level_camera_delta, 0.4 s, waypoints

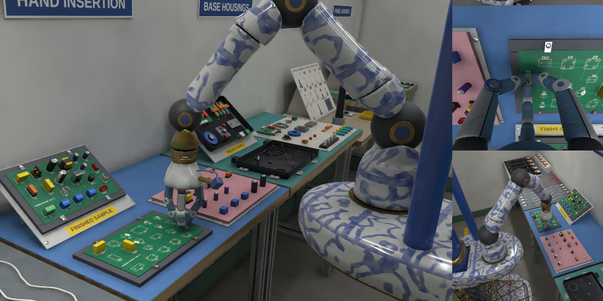R -75 494 967, 0 100 0, -87 0 -49, 9, tips 0 -12 147, 12 7 147, -10 5 146. Base. Camera 510, 2 31 95, 100 -5 0

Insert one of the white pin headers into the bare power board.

R500500500500500500506t500496500i502501500m497502500 B500500500
